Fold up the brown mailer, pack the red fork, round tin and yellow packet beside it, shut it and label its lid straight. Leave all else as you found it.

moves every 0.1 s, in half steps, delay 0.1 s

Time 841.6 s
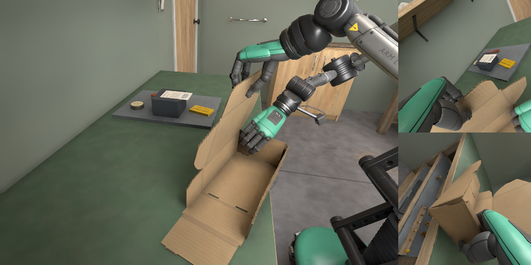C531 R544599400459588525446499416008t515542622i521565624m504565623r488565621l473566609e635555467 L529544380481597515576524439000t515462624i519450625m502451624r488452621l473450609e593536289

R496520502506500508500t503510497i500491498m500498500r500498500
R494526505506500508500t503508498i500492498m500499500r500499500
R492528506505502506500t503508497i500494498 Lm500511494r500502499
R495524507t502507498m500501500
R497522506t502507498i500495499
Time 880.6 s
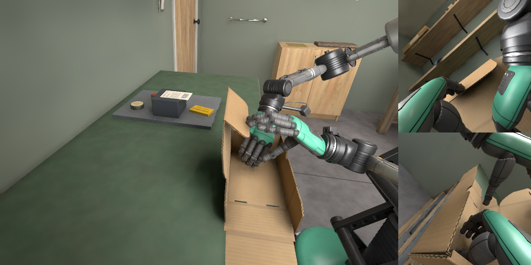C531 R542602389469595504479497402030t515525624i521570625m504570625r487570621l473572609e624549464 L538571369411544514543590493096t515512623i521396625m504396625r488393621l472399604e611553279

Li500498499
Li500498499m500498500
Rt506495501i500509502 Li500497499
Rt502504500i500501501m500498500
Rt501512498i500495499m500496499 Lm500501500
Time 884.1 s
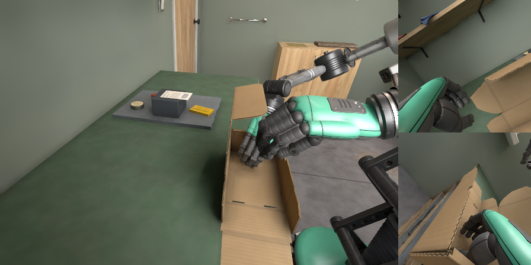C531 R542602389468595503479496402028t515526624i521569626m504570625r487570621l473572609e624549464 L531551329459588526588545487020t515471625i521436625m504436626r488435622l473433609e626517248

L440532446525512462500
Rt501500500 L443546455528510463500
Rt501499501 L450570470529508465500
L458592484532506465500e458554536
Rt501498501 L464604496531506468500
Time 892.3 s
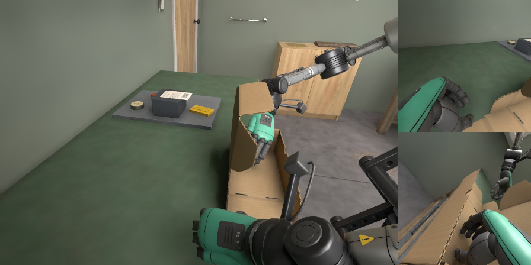C531 R543602392469595501486496401029t515525624i522569625m504570625r487570621l473572610e624548465 L512588323512579560598501480020t515471624i521436626m504436626r488435622l473433609e594502273

R500510500t500499500i499500500
R500516500
R500518500t501499501
R499520503
hold
Rt502499501
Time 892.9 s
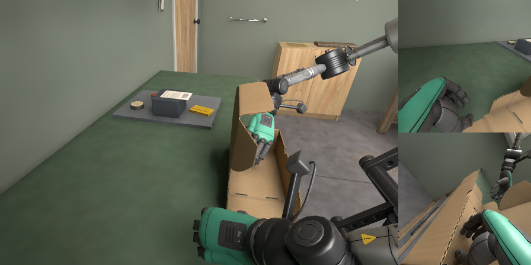C531 R543602392469595501486496401030t514525624i520569625m504570625r487570621l473572610e624548465 L512588323512579560598501480020t515471624i521436626m504436626r488435622l473433609e594502273

hold
Rt503499501
hold
R498522501i501501501 L496500502
R498524501 L494500510501500502500
L491500518501500506500
R499524503t503499501 L487500527501500511500
L483496536500500513500
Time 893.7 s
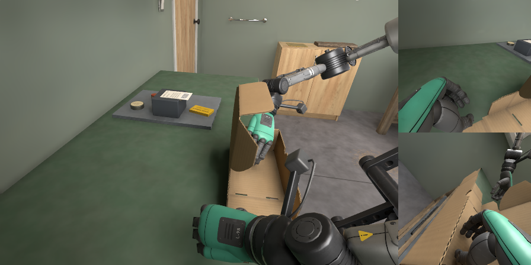C531 R543602391469595501486496401030t514524624i521568625m504570625r487570621l473572610e624548465 L512588325510579561598503480020t515471624i521436626m504436626r488435622l473433609e594502273

L482494543501500515500
Ri500502500 L480490549502498517500
L480488549500496518500
Rt503498501i500503500 L479484550497496520500
L479480550497496520500
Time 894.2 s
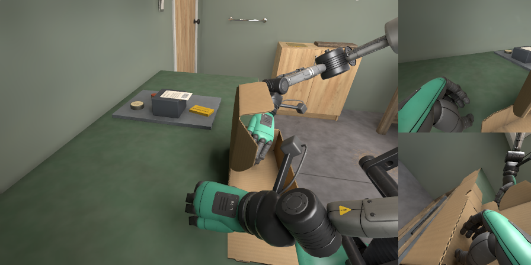C531 R543602392469595501486496401029t515525624i521569625m504570625r487570621l473572610e624548465 L507585337498579561597517481020t515471624i521436626m504436626r488435622l473433609e595508272

Rt504498501 L479476547496494518500
L480472540492492515500
L481468533490492515500e507528496
Ri500501501 L486466525486494512500e513536491
Rt504497501 L492468515484496508500e515536490
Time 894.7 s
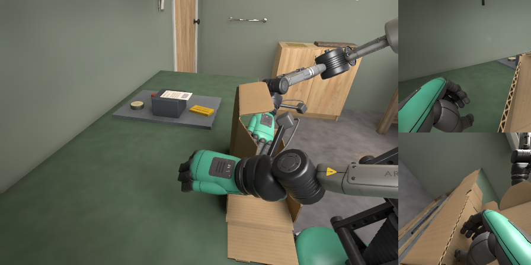C531 R543602392469595501485497401030t515525624i521570625m504570625r487570621l473572610e624548465 L503579347483581557594530485020t515471624i521436626m504436626r488435622l472433609e596514271

L497464506483498507500e517534489
Ri500501500 L498458496481500503500e519532488
L505458488480504501500e520530487
L513456482479508499500e520528487
L517456473477512499500e522526486
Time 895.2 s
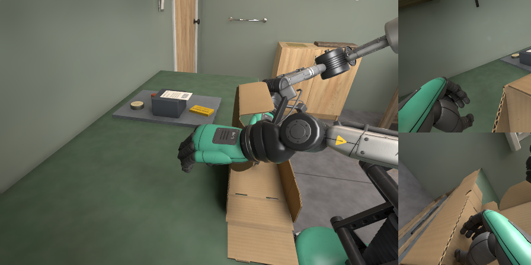C531 R543602391469595501486496401030t515525625i521570626m504570625r487570621l473572610e624548465 L503568348478588542593532481020t515471624i521436626m504436626r488435622l473433609e600523268

L523456466477516499500e524524485
Ri501500500 L527456461478520498500e524522485
L532454458478524498500e524520485
Rt504497500 L535456455479526499500e524518485
L537456454480528501500e525516487
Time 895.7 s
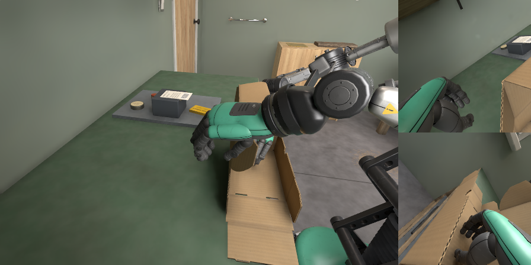C531 R543602391469595501486497401030t515524625i521570626m504570625r487570621l473572610e624548465 L511556338484595526588526461020t515471624i521436626m504436626r488435622l473433609e607529264

L538460453480528501500e525514487
L538462453481528503500e523510488
L538466455484526504500e521512489
L535468459486526503500e519508490
Rt504499501i499501500 L532472463486524503500e517504489
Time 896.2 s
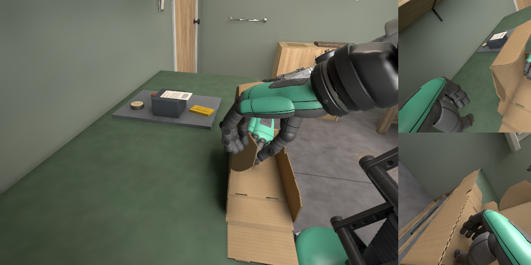C531 R542602391469595501486496401031t515524624i522569625m504570625r487570621l473572610e624548465 L523546325486598514575520437020t515471624i521436626m504436626r488435622l473433609e613533260

L528474467488522504500e514504493
L524482472490518503500e511506494
L517486477492514502500e509502495
L511490483494510501500e505502497
L504494491496506500500
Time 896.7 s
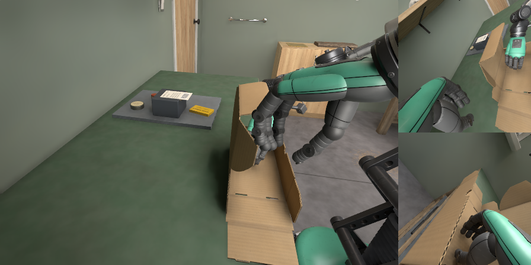C531 R543602391469595501486496401030t515524624i521570625m504570625r487570621l473572610e624549465 L531540317484598507562515423020t515471624i521436626m504436626r488435622l473433609e617534258

Ri500499500 L499500498
hold
Rt505498502 L496502500500500500500
hold
hold
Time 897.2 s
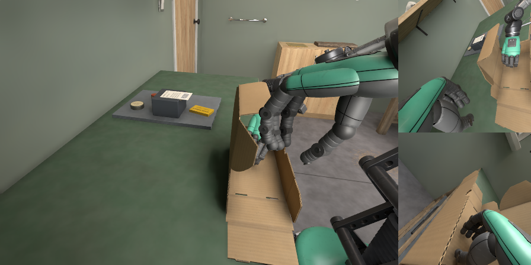C531 R543602391469595501486497401030t515524624i521570625m504570625r487570621l473572610e624548465 L532539315483598505559514420020t515471624i521436626m504436626r488435622l473433609e618534258

R501526502501500497500
R500526500505502497500
R500528500509502495500
R499528503509500495500t505498500
R500528504507500496500i501502501
